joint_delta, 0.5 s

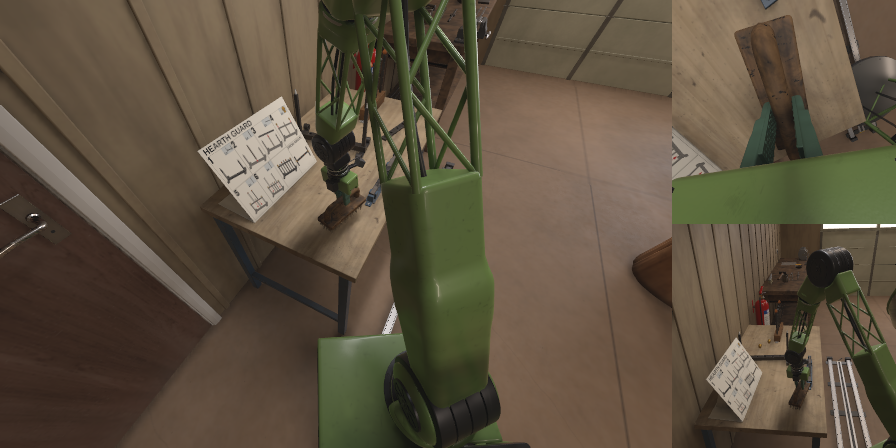R joints -17 31 133 -27 18 88, 613 129 852, 4 -14 -99, -72 -69 7, 21. Torso joints 573. Base. Camera 14 190 1488, 62 -4 -78, -6 -100 0

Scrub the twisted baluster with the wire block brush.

R590501409584562246479 B500500500
